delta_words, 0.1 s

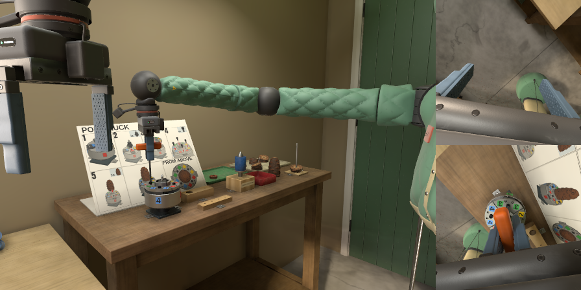R -208 169 878, 0 100 0, -38 0 93, 15. L -169 55 326, 0 100 0, 30 0 95, 110. Base. Camera 350, 0 16 99, 100 1 0

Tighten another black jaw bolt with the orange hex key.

R down 3 cw 3 close 9 L right 0
